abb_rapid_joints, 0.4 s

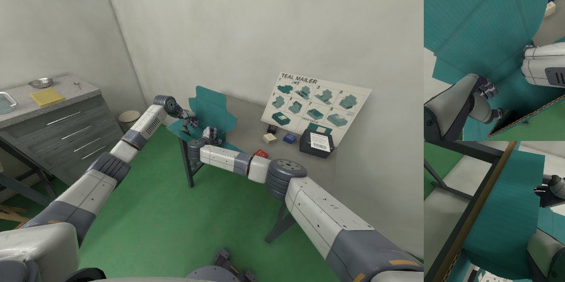R joints 64 -5 -89 63 -7 -82 20, 686 31 836, 53 -75 -39, 81 58 -1, 0, tips 17 36 106, 20 50 107, 7 45 62, -10 43 56, -22 41 51. L joints 58 24 -38 65 55 -69 -14, 723 190 857, 3 -1 -100, -84 55 -3, 33, tips 14 -24 125, 21 -72 125, 4 -72 125, -12 -72 122, -28 -74 109. Torso joints 625. Base. Head 6 44. Camera 127 8 1342, 72 8 -69, 11 -99 0
T_ROB_R: MoveAbsJ [64.3,-4.9,-88.5,62.6,-6.8,-82.0,20.0], vmax, fine, tool0;
T_ROB_R: g_MoveTo 0.0;
T_ROB_R: Set_thumb [16.9,35.8,106.2];
T_ROB_R: Set_index [19.5,49.7,107.4];
T_ROB_R: Set_middle [6.5,45.5,61.8];
T_ROB_R: Set_ring [-9.8,42.9,55.6];
T_ROB_R: Set_little [-21.7,41.4,51.0];
T_ROB_L: MoveAbsJ [57.7,24.5,-37.5,64.7,54.9,-68.6,-14.0], vmax, fine, tool0;
T_ROB_L: g_MoveTo 33.2;
T_ROB_L: Set_thumb [14.5,-23.6,124.9];
T_ROB_L: Set_index [21.0,-71.7,125.2];
T_ROB_L: Set_middle [4.3,-71.9,125.3];
T_ROB_L: Set_ring [-12.3,-72.4,121.8];
T_ROB_L: Set_little [-28.0,-74.4,109.4];
Set_torso [625.3];
Set_base [0.0,0.0,0.0];
Set_head [6.4,43.6];

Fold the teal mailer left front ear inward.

T_ROB_R: MoveAbsJ [63.5,-5.9,-90.3,59.3,-8.7,-81.3,21.2], vmax, fine, tool0;
T_ROB_R: Set_thumb [19.8,54.8,94.2];
T_ROB_R: Set_index [23.5,34.1,94.6];
T_ROB_R: Set_middle [6.5,45.2,62.3];
T_ROB_R: Set_ring [-10.0,42.8,55.5];
T_ROB_R: Set_little [-21.1,40.7,51.6];
T_ROB_L: MoveAbsJ [58.1,23.9,-36.8,62.0,55.8,-66.8,-16.3], vmax, fine, tool0;
T_ROB_L: g_MoveTo 34.6;
T_ROB_L: Set_thumb [16.6,-21.9,123.8];
T_ROB_L: Set_index [21.0,-72.2,125.2];
T_ROB_L: Set_middle [4.4,-71.7,125.3];
T_ROB_L: Set_ring [-12.4,-72.3,121.8];
T_ROB_L: Set_little [-27.9,-74.3,109.4];
Set_base [0.1,-0.1,0.0];
Set_head [6.4,43.5];
